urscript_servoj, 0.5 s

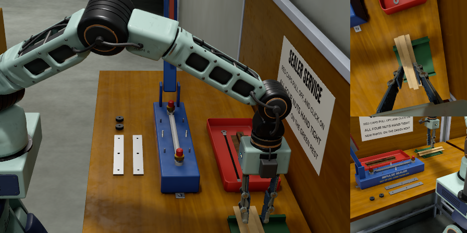R joints 33 51 28 74 -24 60 -92, 611 -170 84, 0 1 -100, 100 0 0, 34. Torso joints 384. Base. Camera 324 -1057 806, 9 88 -47, 100 -9 4
servoj([0.5687, 0.8944, 0.4837, 1.2949, -0.4238, 1.0526, -1.5977])
rq_move(193)
set_torso([0.384])
set_base([0.000, 0.000, 0.0000])

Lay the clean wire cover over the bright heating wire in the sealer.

servoj([0.5640, 0.9082, 0.4759, 1.2808, -0.4322, 1.0512, -1.5987])
